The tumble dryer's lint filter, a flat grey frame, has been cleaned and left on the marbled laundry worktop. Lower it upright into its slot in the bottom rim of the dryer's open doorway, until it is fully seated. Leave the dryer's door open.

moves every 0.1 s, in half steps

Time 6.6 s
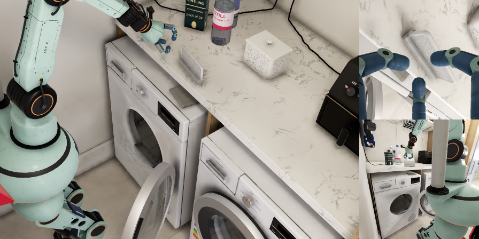C547 R499778607558575531574467441030t500478632i522513640m480511633e415675540

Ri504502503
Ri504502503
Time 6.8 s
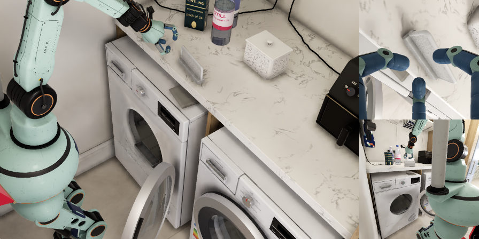C547 R499778607558575531574467441033t500478632i525514643m480511633e415675540

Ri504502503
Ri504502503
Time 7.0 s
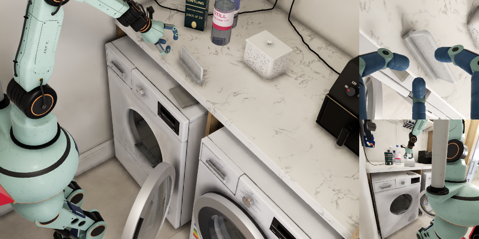C547 R499778607558575531574467441035t500478632i527516645m480511633e415675540

R502500498
R512500491
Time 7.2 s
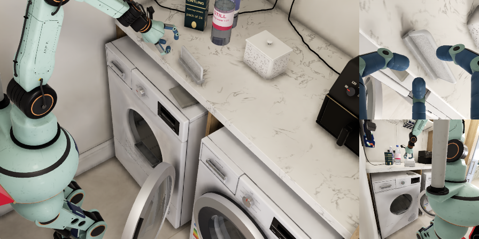C547 R500778606558575531574467441036t500478632i529517646m480511633e415675540

R525502482500498500500
R537502474
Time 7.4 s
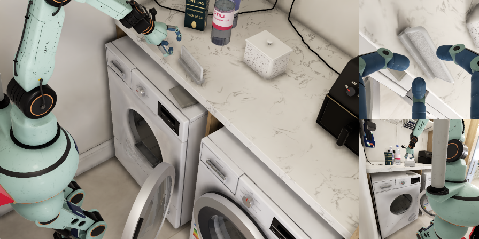C547 R503778604558576531574467442036t500478632i529517646m480511633e416675540

R542502466
R537502472500498500500
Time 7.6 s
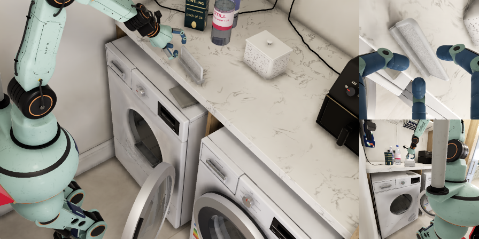C547 R508779600558575531574467442036t500478632i529517646m480511633e418676540

R526500480
R516500488
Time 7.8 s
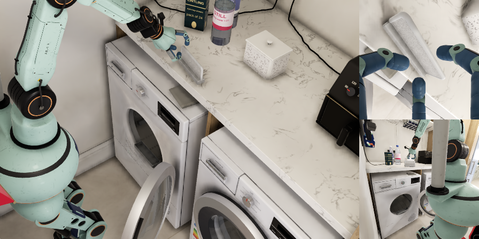C547 R510779599557575532575467442036t500478632i529517646m480511633e419676539

hold
hold
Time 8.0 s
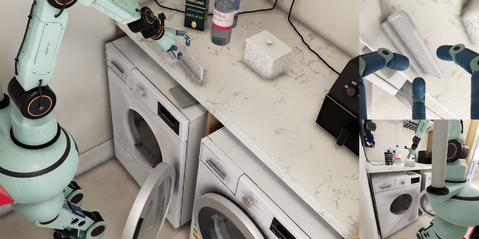C547 R510779598557575532575467442036t500478632i529517646m480511633e419676539

hold
R511510502
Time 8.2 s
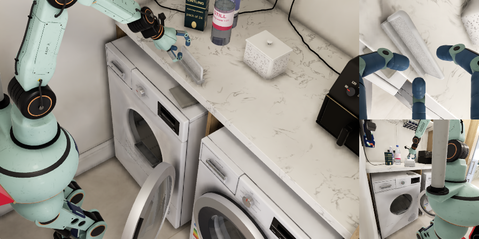C547 R510779598557575532575467442036t500478632i529517646m480511633e419676539

R524522505
R538534506
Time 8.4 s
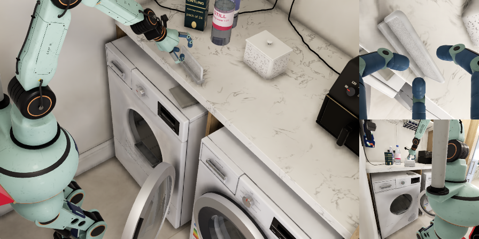C547 R514782599557576532575468442036t500478632i529517646m480511633e422678541

R542540505
R532536507
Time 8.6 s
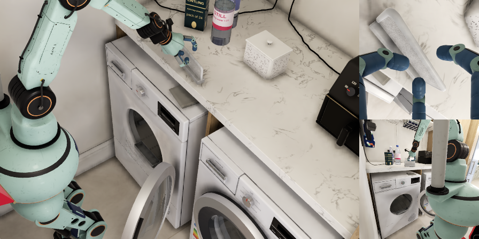C547 R518787600557576532575468442036t500478632i529517646m480511633e427680544

R522528507
R513520505
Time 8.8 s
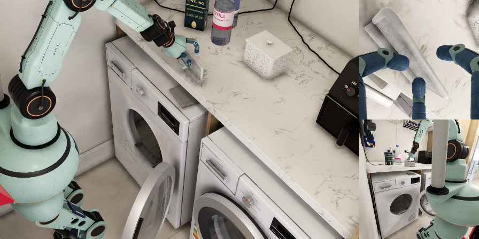C547 R520789601556576532575468443036t500478632i529517646m480511633e430682545

R509514504
hold
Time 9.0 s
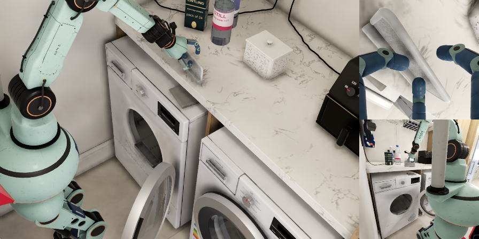C547 R520791601556576531575468443036t500478632i529517646m480511633e432683546

hold
R500500500
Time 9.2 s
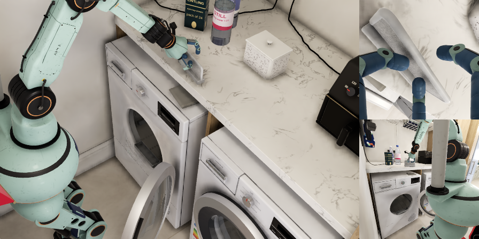C547 R521791601557576532575468442036t500478632i529517646m480511633e432684546

hold
hold
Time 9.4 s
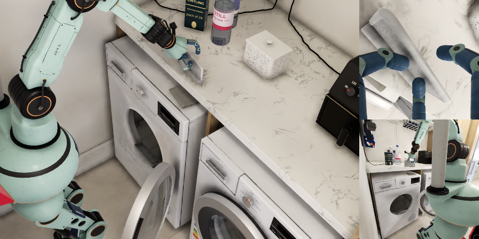C547 R521791601557576532575468442036t500478632i529517646m480511633e432684546

R500500500500500500500i492495500
Ri494497502
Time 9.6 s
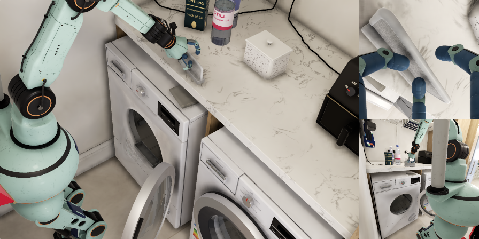C547 R521791601557576532575468442034t500478632i526515647m480511633e432684546

Ri494497502
Ri493497501
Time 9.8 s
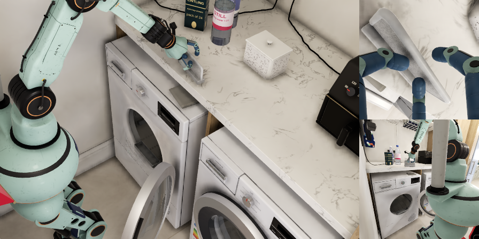C547 R521791601557576532575468442032t500478632i524514648m480511633e432684546

Ri492495500
Ri491495499
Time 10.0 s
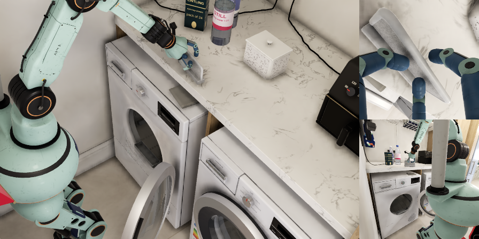C547 R521791601557576532575468442027t500478632i518511648m480511633e432684546

Ri490494498
Ri490494497
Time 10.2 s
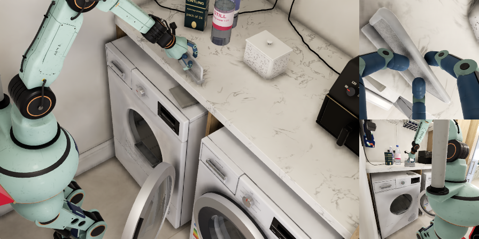C547 R521791601557576532575468442023t500478632i512507647m480511633e432684546

Ri490494497
hold
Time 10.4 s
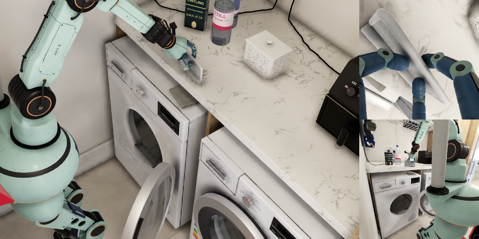C547 R521791601557576532575468442020t500478632i508505646m480511633e432684546

Ri492495497
Ri489494494m501500500
Ri487493492
Ri486492491
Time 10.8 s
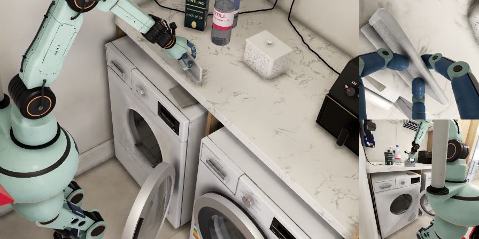C547 R521791601557576532575468442019t500478632i507504646m480510632e432684546

R500496500m501501500
R500490500
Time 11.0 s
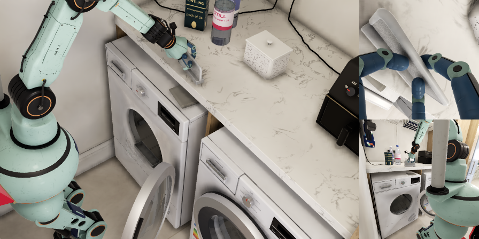C547 R521791601557576532575468443019t500477632i506503646m480510632e432683546

R498482498500500502500
R489470494e479486486
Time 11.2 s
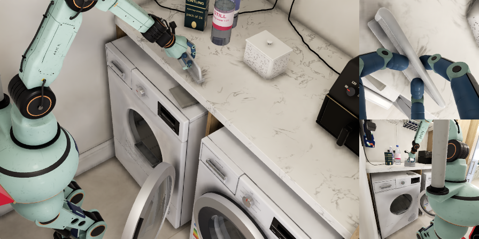C547 R520789600557576532575468442019t500477633i505503646m479509633e431682546

R486458493
R473460487
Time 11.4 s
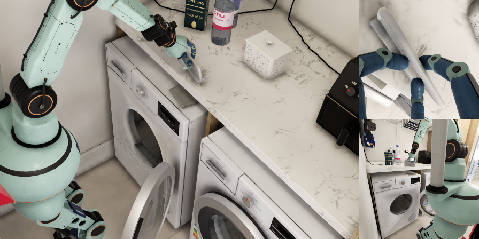C547 R520789600556577531575468442019t500477633i505503646m478509633e429682545

R473438489
R491484498
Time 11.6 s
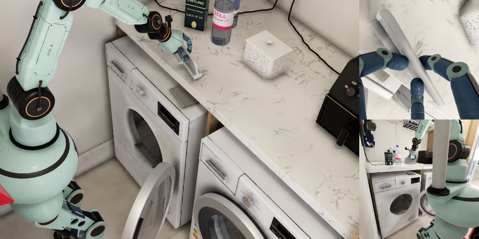C547 R516780598557576532575468442019t500477633i505503646m478509633e424679542

R505502503498500502500
hold
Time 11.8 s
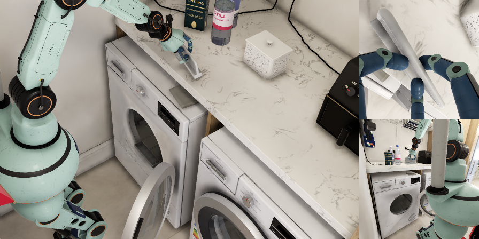C547 R517781599556576531575468442019t500477633i505503646m478509633e424679541

hold
R498500500
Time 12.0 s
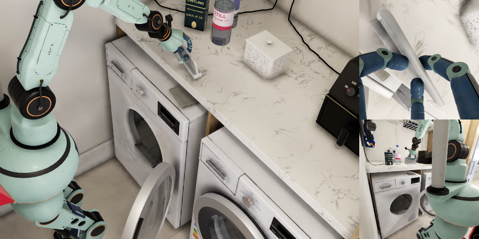C547 R516780598556576531575468442019t500477633i505503646m478509633e424679541

hold
R489500498
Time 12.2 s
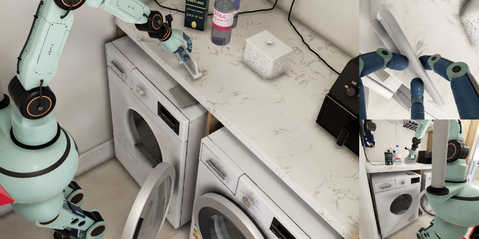C547 R517781599556576531575468442019t500477633i505503646m478509633e424679541

R468496495498498502500
R445494491497496505500
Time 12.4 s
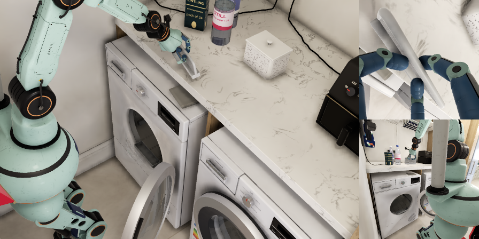C547 R515781598556577531575468443019t500477633i505503646m478509633e422678541

R426494489497494507500
R414498488495492507500
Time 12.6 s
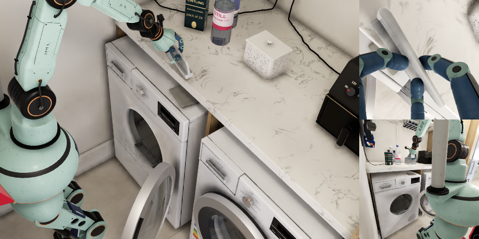C547 R506780597553578532578469445019t500477633i505503646m478509633e418675538

R399504487494488510500
R393514486494484510500
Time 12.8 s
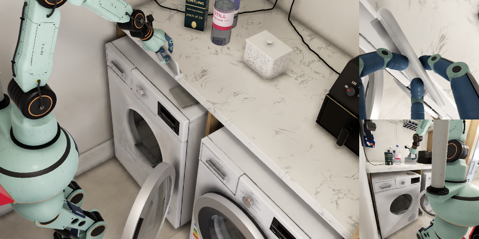C547 R495780595550581532581471449019t500477633i505503646m478509633e412673534

R393526488494480510500
R398540491494476510500
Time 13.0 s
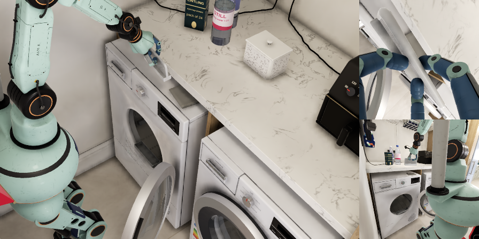C547 R484782594545583534585472455019t500477633i505503646m478509633e407671531

R407556496494476510500
R428556497495480507500
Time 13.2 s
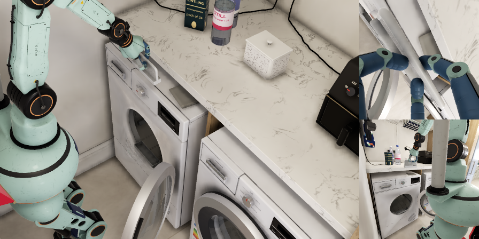C547 R474788593540584536589473463019t500477633i505503646m478509633e406671530

R457542501497488505500
R480526502
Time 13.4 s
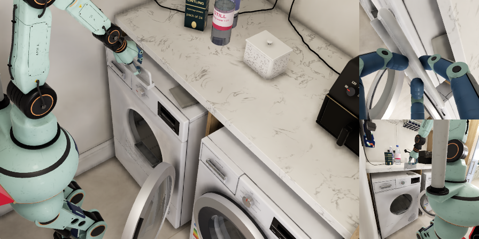C547 R469793592537585536591474468019t500477633i505503646m478509633e407671532

R486522501498498502500
R486520501498496502500
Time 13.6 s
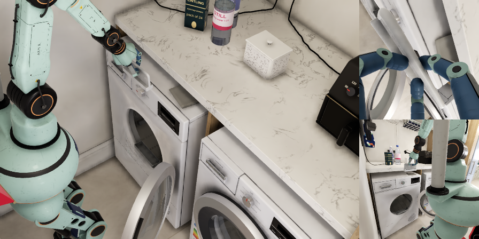C547 R468795592536586536592475469019t500477633i505503646m478509633e408672533

R486520503498496502500
R488520501498496502500
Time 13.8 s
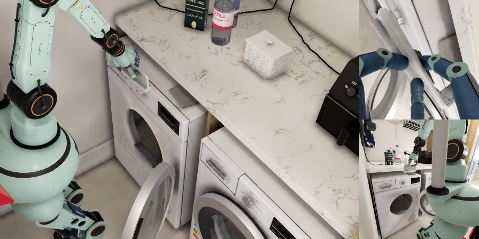C547 R467797593535586536592475470019t500477633i505503646m478509633e409672534

R488520501498496502500
R488520501
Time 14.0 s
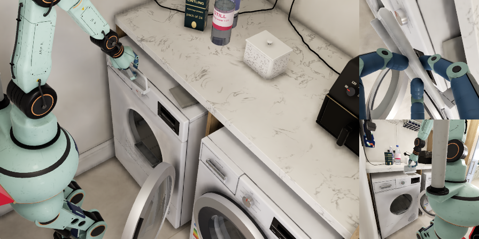C547 R465799592534587536593475472019t500477633i505503646m478509633e410673535

R482540504499498504500
R477574505495500507500
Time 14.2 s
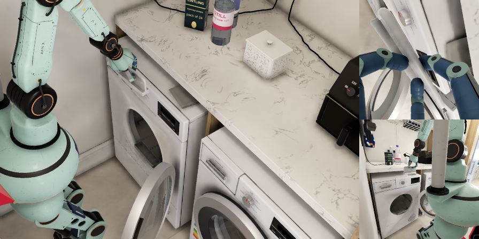C547 R463803593533587536593476472019t500477633i505503646m478509633e412674538

R477600507493502508500
R484606510495508505500
